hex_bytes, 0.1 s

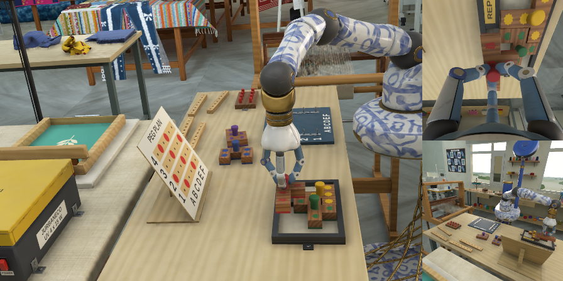R 106 608 1106, 0 100 0, 75 0 -66, 12, tips 0 -13 144, 13 7 144, -12 7 144. Base. Camera 727, -4 40 91, 99 10 0

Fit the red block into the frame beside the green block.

8117FC87E7E37D0800EAE800800800800800800800800800800800800
